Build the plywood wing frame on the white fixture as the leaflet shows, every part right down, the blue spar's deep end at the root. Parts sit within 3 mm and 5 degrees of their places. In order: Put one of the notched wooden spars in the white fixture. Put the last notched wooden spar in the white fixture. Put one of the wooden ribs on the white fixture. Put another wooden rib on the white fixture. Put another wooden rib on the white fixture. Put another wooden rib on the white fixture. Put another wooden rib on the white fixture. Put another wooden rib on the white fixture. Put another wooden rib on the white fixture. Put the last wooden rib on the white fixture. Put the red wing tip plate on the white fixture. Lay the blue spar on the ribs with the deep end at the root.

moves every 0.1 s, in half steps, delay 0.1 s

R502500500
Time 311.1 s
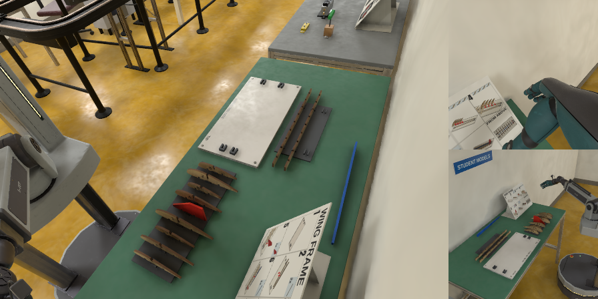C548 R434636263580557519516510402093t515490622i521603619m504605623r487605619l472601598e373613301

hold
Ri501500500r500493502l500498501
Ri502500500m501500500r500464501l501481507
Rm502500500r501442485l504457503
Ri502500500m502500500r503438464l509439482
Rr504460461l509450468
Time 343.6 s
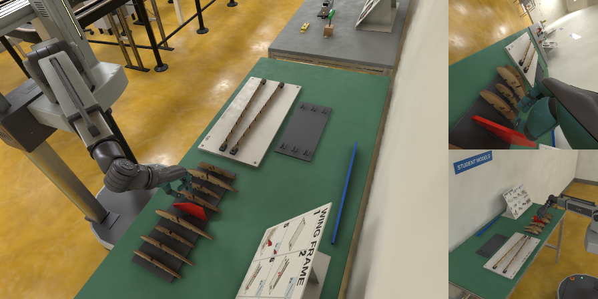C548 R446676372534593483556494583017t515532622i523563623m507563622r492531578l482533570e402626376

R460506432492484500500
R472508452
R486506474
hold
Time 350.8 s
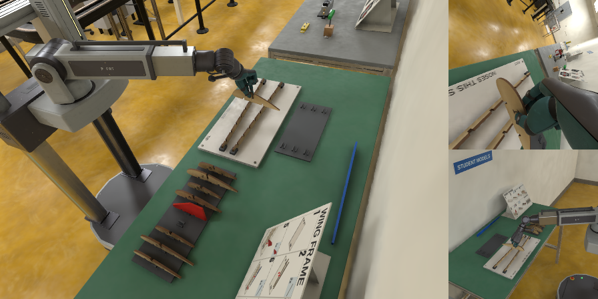C548 R506672488532593481528510595001t516540621i523559622m507554623r492529564l483531557e460619470

R554508596
R552508594502498500500
R552510594
R550512590502500500500t497513495i500496499
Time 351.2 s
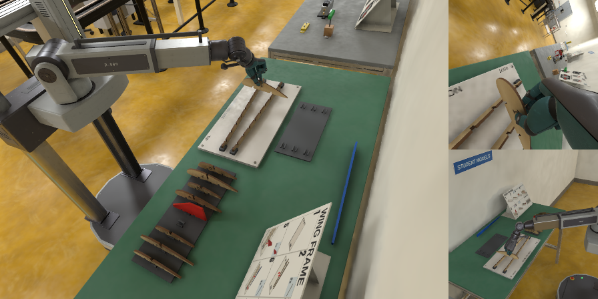C548 R517674509531593481528510596001t516540621i523559622m507554623r492529564l483531557e472620488

R540514572
R526514546
R514510520
hold
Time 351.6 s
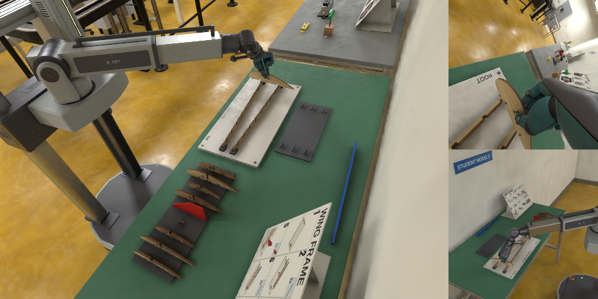C548 R525677525531593482528510596002t516540621i524559622m507555623r493529564l483531557e481623501

hold
R500498498502500500500
hold
hold
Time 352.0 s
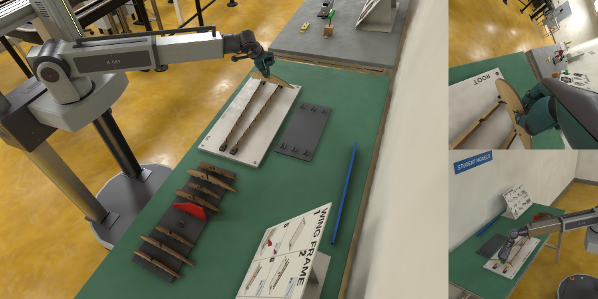C548 R526678526531593482528509596002t516540622i524559622m507555623r492529564l483531557e481623502

hold
hold
hold
R500498496
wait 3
R498504498500500494500
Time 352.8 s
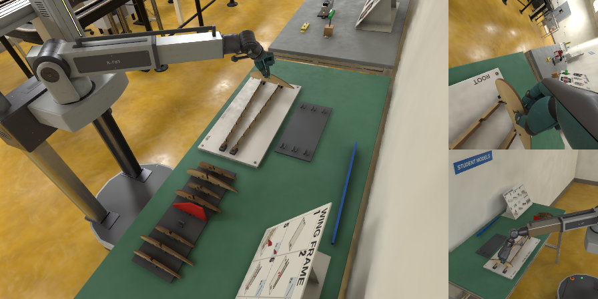C548 R526677526531594482528509596002t516540622i524559622m507555623r493529564l483531557e481623501

R498510498500498488500
R498512498502498486500
R498512498502498488500
R498512498
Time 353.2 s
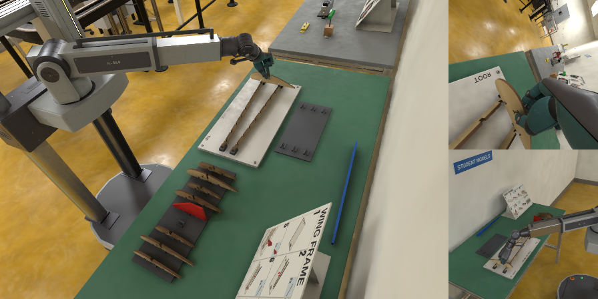C548 R526679526537591483527507596002t516540622i524559622m507555623r493529564l483531557e478626501

R500512498500500498500
R500512498
R500512498
R500512498t499513494m498490494
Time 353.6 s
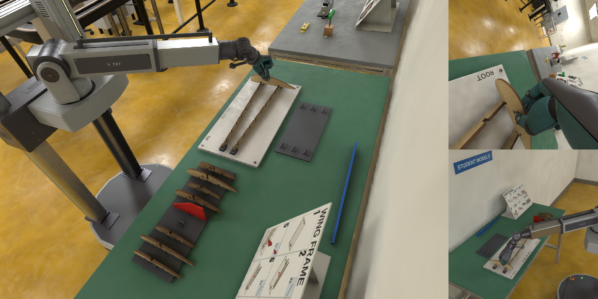C548 R525682526540590483527506596002t516540622i524559622m507555623r492529564l483531557e477629501

R500512498
R500512498
R502512498
hold
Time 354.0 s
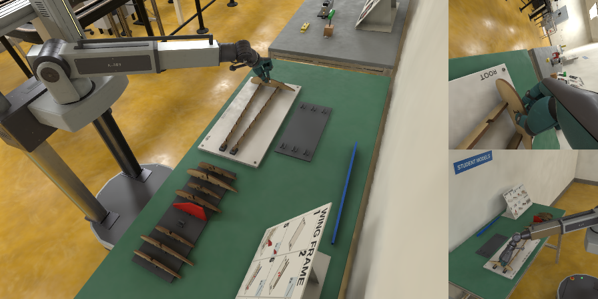C548 R525685526540590483527506596001t515540621i524559622m505554622r492529564l483531557e477631501

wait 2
Rt499509496i499497499m501493497
R500498498t500503499i500499500m500498499r500500499
Rt500499500i500501500m499500500r500500499
Rm499501500r499500500
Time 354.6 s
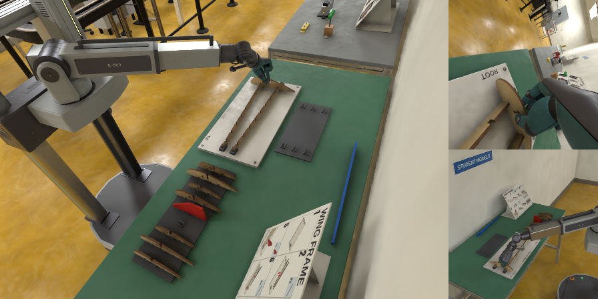C548 R525685526540590483527506596002t515540621i523559622m506555623r493529564l483531557e477632501

Rt500499500i500501500r499500500
Ri500501500m500501500r500500499
Rt500497499i500503500m500503499r500500499
Rt499490500i500508501m500509500r500500503l500500503
R500498498i500510501m501510500r499501507l500500505
R500486498r499501505l499501510
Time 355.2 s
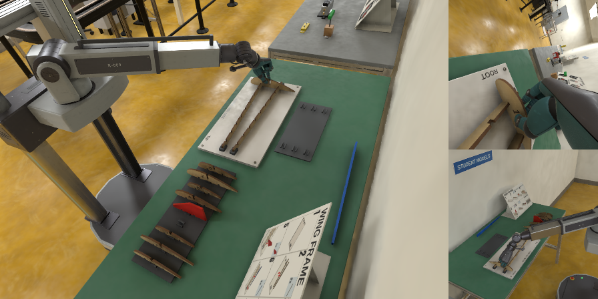C548 R525685526540590483527506596011t515535621i524563622m504559622r492528565l483531557e477632501

R500470496m501504500r499503506l500501506
R500450496i500501500m501502500r500502505
R496436492t500502500i500499500m501499500r500501506l500501507
R482442462500502500500t500503500i500496500m501496500l500501506
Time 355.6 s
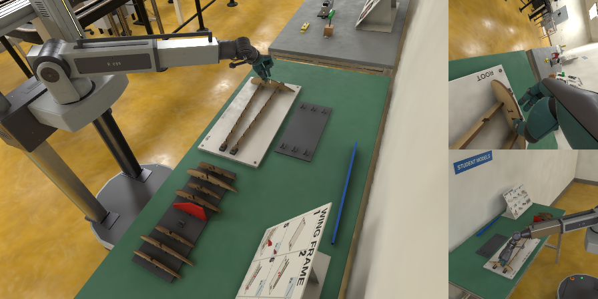C548 R525679526540590483527506596026t515528621i524571623m506567623r491531573l482531565e477627501

R464460426502504500500i500496500
R454478406502504500500i500496500
R450494404502504500500i500496500
R450502400500506500500t501503499i500499499m500498499r500500499
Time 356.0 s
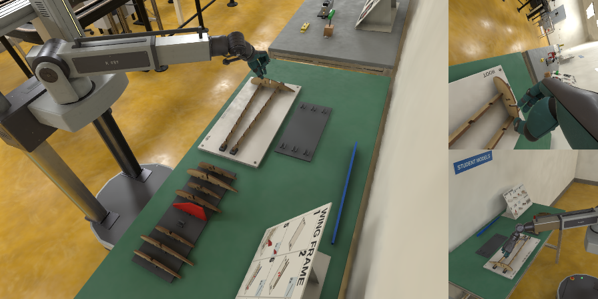C548 R519670513540590483529505596019t515531621i524567623m506564623r492531578l482532570e469619490

R450506400500506502500t500499500i500499500m500500501r499500500
R450508402500504502500t501500500m499500500
R450508402502504500500t501506499i499496500m500497499r500500498l501500499
R450506400500504500500t501513496i499492499m500493497r501499496l501499496
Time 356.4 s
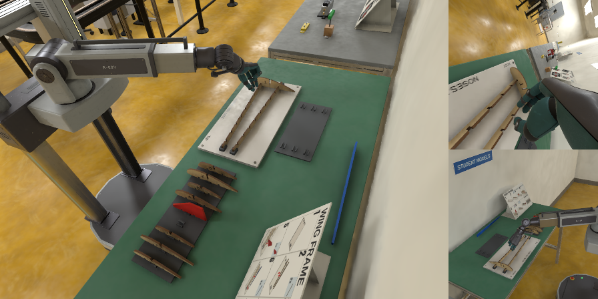C548 R508671492539590483532504595018t515532621i524565623m506563623r491531578l482532570e457620473

R450506400500504502500t500499501i500499500m500501500r500500499l500500501
R450506400500506502500r500500501l500501502
R450506400500506502500m500505502
R452506402500506502500
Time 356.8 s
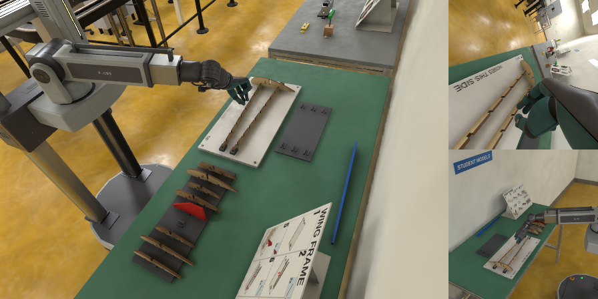C548 R497672471539590483535503593012t516535621i523562623m506562622r491531577l482532569e446621456

R450508400
R450508400500504500500
R450506400500506500500
R452506402500506502500
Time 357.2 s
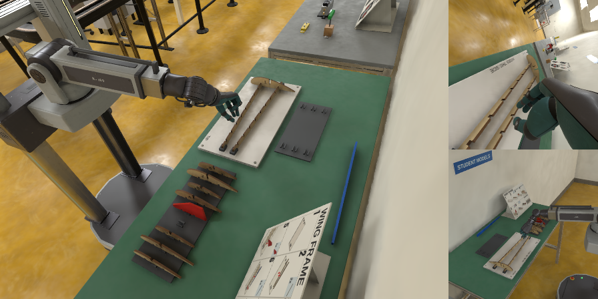C548 R486673450539590482538502592017t515532622i523563623m506564623r491531578l482532570e435622440

R452506400500504502500
R450506400500504502500
R450508402500506502500
R450508400500506502500
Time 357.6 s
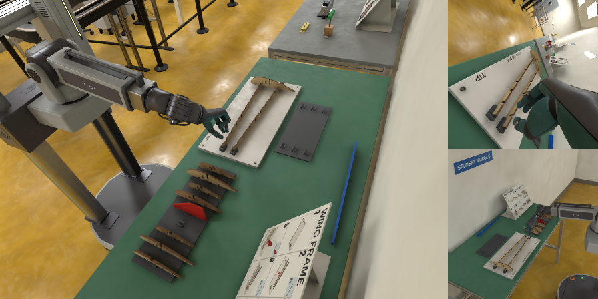C548 R475674430538591482541501591017t515532622i523563623m506564623r491531578l482532570e425623424

R452508402500504502500
R452510402502506502500
R454512404502506502500
R464512424
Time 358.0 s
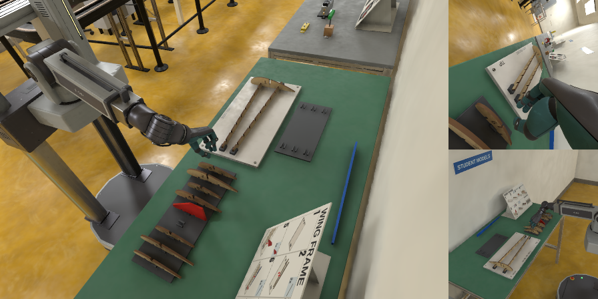C548 R464676409538591482545499589017t515532622i523563623m506564623r491531578l482532570e416624407

R476514446
R490510474
R498504490498502500500
hold
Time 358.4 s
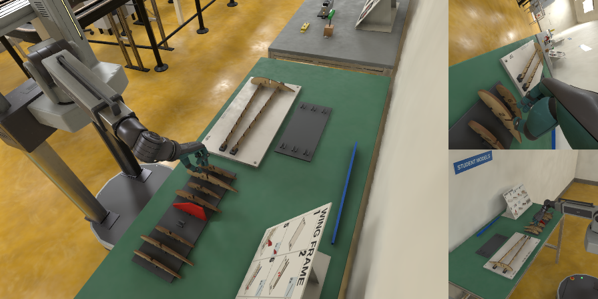C548 R458678397537591482546499589017t515532622i523563623m506564623r491531578l482532570e412626397

hold
hold
R500502498
R500508498
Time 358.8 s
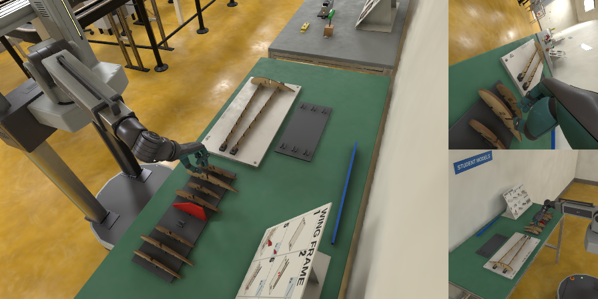C548 R458678397537591481547500588017t515532622i523563623m506564623r491531578l482532570e411626398

R502520500500500502500
R502530500
R502536498
R500536498
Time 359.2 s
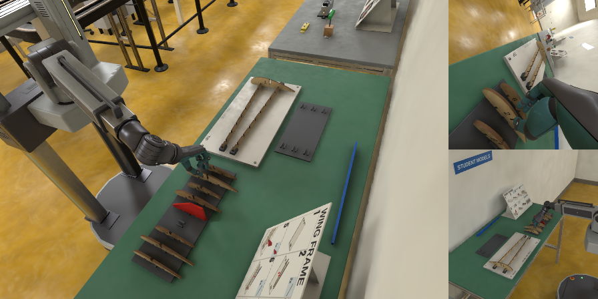C548 R458683397536591481547500589017t515532622i523563623m506564623r491531578l482532570e412629398

R500528500
R500518500
hold
hold
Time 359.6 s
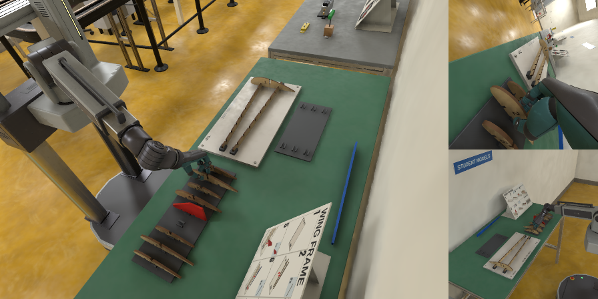C548 R458688397536591481547500588017t515532622i523563623m506564623r491531578l482532570e412634398

R502500498t500503500i500498500m500498500
Rt500506500i500494499m500495500
Rm500495500
Rt500505500i500495499m500495500
Rt500504500i500496499m500495500
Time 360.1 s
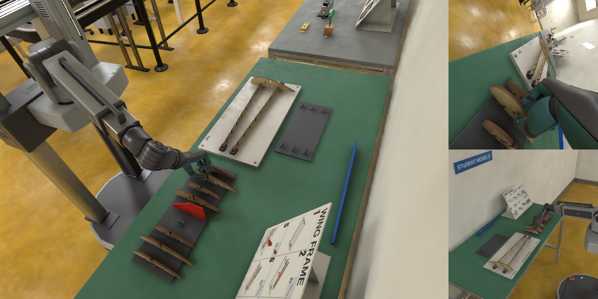C548 R458688397536591481547500588008t515536622i524559622m506560623r491531578l482532570e412634398

Rt500504500i500496499m500495500
Rt500500499i501500500m500494500
Rt500507497i499498499m500497498r500500499l501500500
Rt501515493i498495498m499495496r500499496l501499497
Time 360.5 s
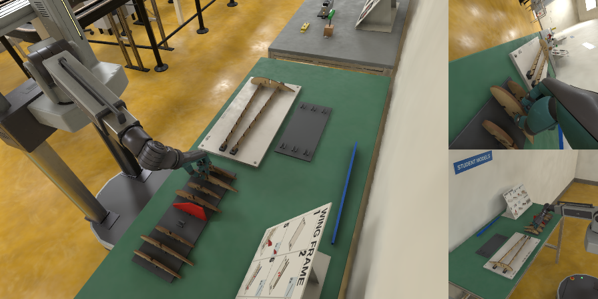C548 R458688397536591481547500588004t515537623i524556622m506556624r491531578l482532570e412634398

Rt502522490i498491497m499493495l502499496
Rt502520491m499492495r500499496
Rt502518492m499491496r500499496l502499496
Rr500499496l501499496
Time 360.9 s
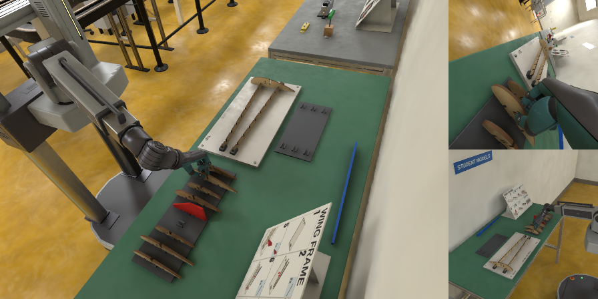C548 R458688397536591481547500588001t515540621i524556621m506556622r492530575l483531567e412634398

Ri498491497r500499496l501499496
Rr500499496l501499496
R500502500r500499496l501500497
hold
Rr500499496l500500498
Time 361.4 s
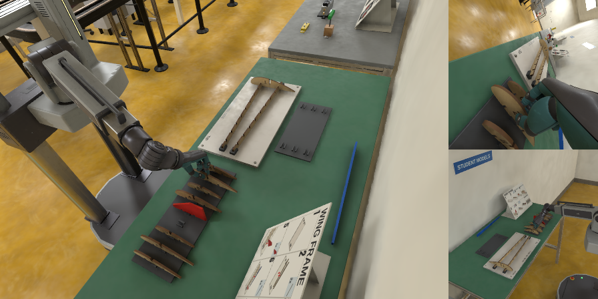C548 R458688397536591481547500588001t515540621i524556621m505555623r492529571l484530561e412634398

hold
Rr500500496l500501498
hold
R502494500500498500500
R502480500498496500500t502517493r500500497
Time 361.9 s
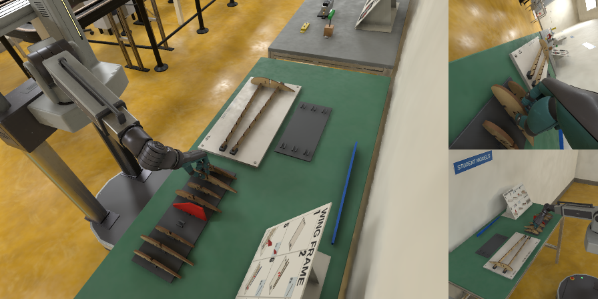C548 R458688397536591481547500589001t515540621i524556621m505556623r492528566l483531557e412634398

R504460502
R506438508500498502500
R516436528
R532454560
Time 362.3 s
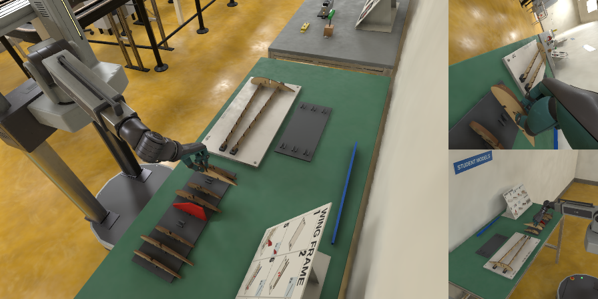C548 R459678399536591481545501589001t515540622i524556621m505555623r492528565l483531557e413627399

R546478584
R552492594
R552498592
R550502594
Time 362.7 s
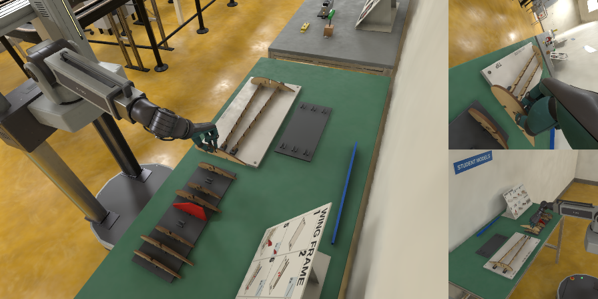C548 R468673417535591480545502589001t515540622i524556621m505555623r492528565l483531557e419622412

R550502594
R550502592
R552504592
R552504594
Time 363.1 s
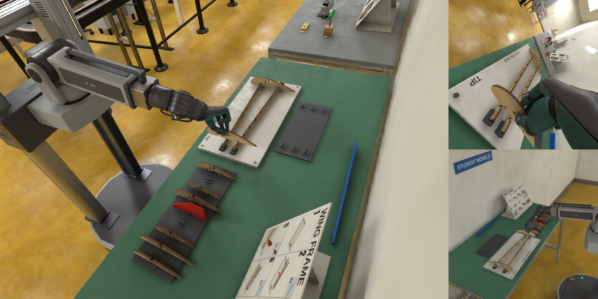C548 R479674437535591480545502589001t515540622i524556621m505555623r492528565l483531557e428622429

R552502594
R552502594t502516493r500501498
R552504594
R550504594
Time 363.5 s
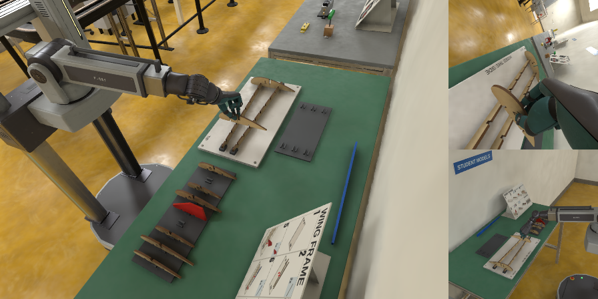C548 R488674455535591480545502589001t515540622i524556621m505555623r492528564l483531557e437622445

R550502594
R552502594
R552502594502500500500
R552502592
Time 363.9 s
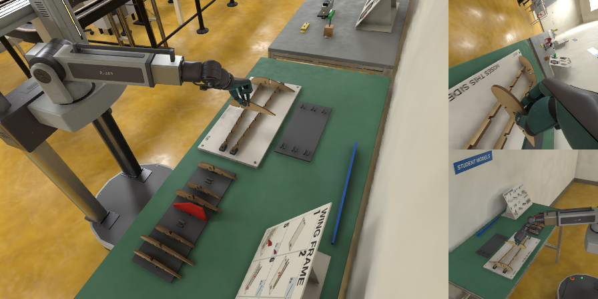C548 R500675479535591480545502589001t515539622i524556621m505555623r492529564l483531557e447623462

R552502592
R550502592
R552504592
R550506590
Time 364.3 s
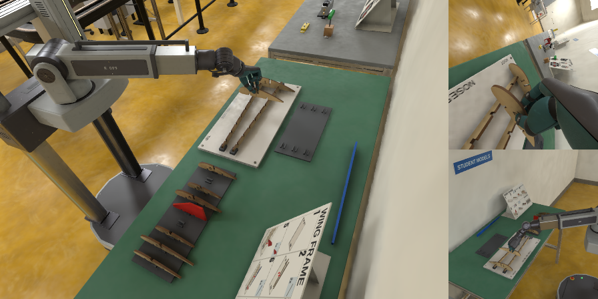C548 R511676499535592480545503589001t515539622i524556621m505555623r492529564l483531557e458624478

R544508578
R532512560
R520512534
R508504512
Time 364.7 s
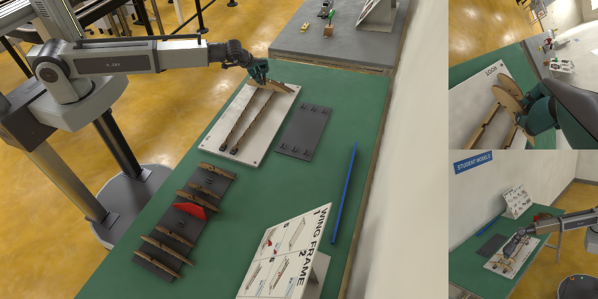C548 R519678514535592480545503589001t515539622i524556621m505555623r492529564l483531557e467625493

hold
hold
R502500498502500500500
hold
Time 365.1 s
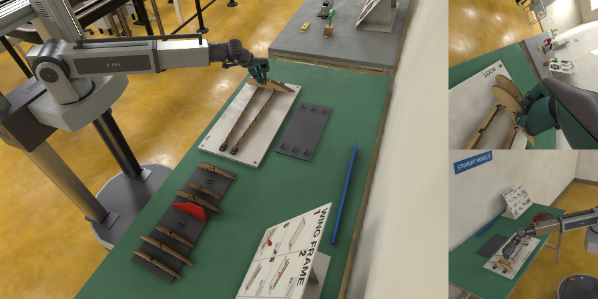C548 R520678515535592480545502589001t515539622i524556621m505555623r492529564l483531557e468626494

hold
hold
Ri498490497m501492496
R500498496
hold
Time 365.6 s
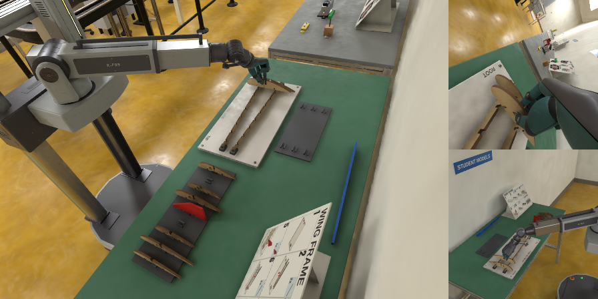C548 R520678515535592481545501589001t515539622i524555621m506555623r492529564l483531557e469626494

hold
hold
R500506496502506498500
R500512496504512496500
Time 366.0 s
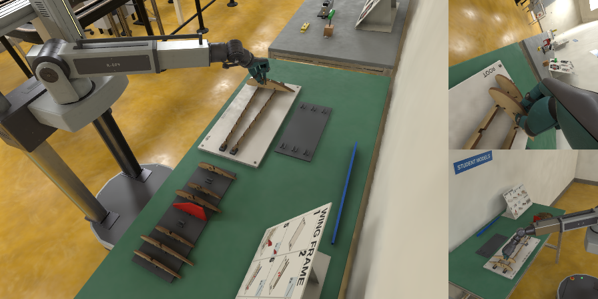C548 R520678515535592481545501589001t515539622i524554621m507555623r492529564l483531557e468626494

R500514498504512496500
R500514498
R500514498500502498500
R500516498
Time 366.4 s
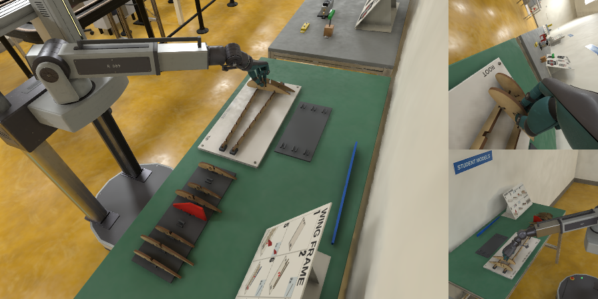C548 R520682515536591480551498586001t515539622i524554621m507555623r492529564l483531557e466629494

R500514498
R500514498
R500514498
R500514498
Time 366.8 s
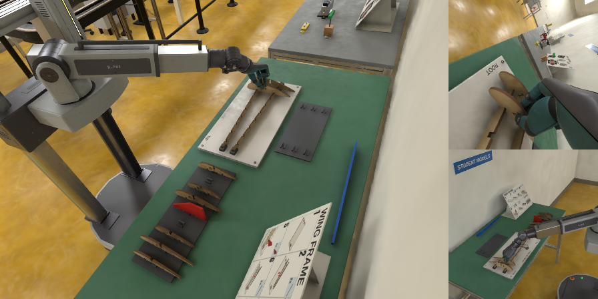C548 R520684515536591480551498586001t515539622i524554621m507555623r492529564l483531557e466632495

R500508498
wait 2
Rt502512495i498495498m499494497
Rt501504498i499498499m499498499r500500499
R502500498t500499500i500501500m500501500r500500499l501500500
Rr499500500l499500500
Ri500501500m501501500r499500500l499500500
